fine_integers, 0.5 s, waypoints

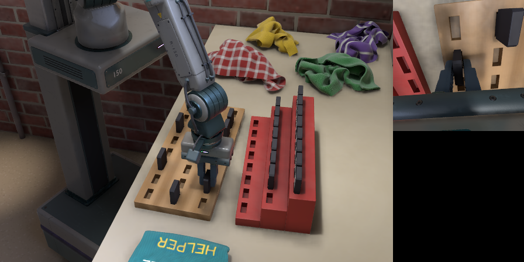R 550 -178 45, 0 0 -100, -94 -35 0, 15. Base. Camera 1021 -840 821, -48 63 -61, 81 59 -3
54959,-17809,4520,-25833,17845,8,1521,0,0,0

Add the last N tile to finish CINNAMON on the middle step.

55128,-17855,6446,-25830,17845,4,7,-6,-2,-2
